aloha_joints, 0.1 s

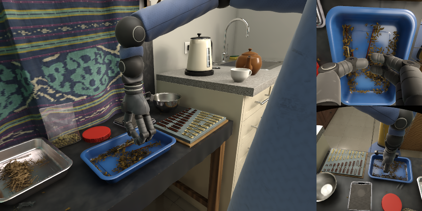R joints 104 10 -109 114 -69 6 -1, 594 106 49, 0 0 -100, -97 -23 0, 4, tips 0 -14 159, 15 12 160, -15 13 161. Torso joints 565. Base. Camera 49 311 385, 83 -45 -34, -49 -87 -4
[1.820, 0.170, -1.909, 1.985, -1.205, 0.109, -0.010, 0.03, 0.000, -0.014, 0.159, 0.015, 0.012, 0.160, -0.015, 0.013, 0.161, 0.565, 0.000, 0.000, 0.000]

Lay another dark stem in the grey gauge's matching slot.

[1.793, 0.196, -1.918, 1.985, -1.206, 0.081, 0.085, 0.03, 0.000, -0.014, 0.159, 0.015, 0.013, 0.160, -0.015, 0.013, 0.161, 0.565, 0.000, 0.000, 0.000]
